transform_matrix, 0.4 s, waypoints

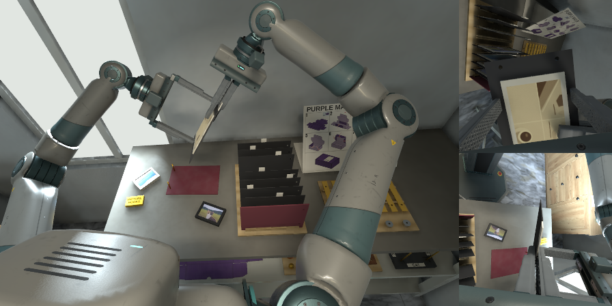R 544 -132 492, -11 57 -81, 26 81 53, 4. L 594 -96 436, -26 -80 -53, 33 -59 73, 128. Base. Camera 19 -142 907, 67 -3 -74, -12 -99 -6
right matrix: -0.960 0.260 -0.106 0.544 0.155 0.805 0.572 -0.132 0.234 0.532 -0.813 0.492; gripper: 0.004
left matrix: 0.906 0.334 -0.261 0.594 -0.014 -0.593 -0.805 -0.096 -0.424 0.732 -0.533 0.436; gripper: 0.128
base: 0.000 0.000 0.000

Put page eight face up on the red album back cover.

right matrix: -0.960 0.259 -0.107 0.544 0.154 0.805 0.573 -0.131 0.235 0.533 -0.813 0.492; gripper: 0.000
left matrix: 0.906 0.334 -0.261 0.594 -0.013 -0.594 -0.805 -0.098 -0.424 0.732 -0.533 0.435; gripper: 0.102
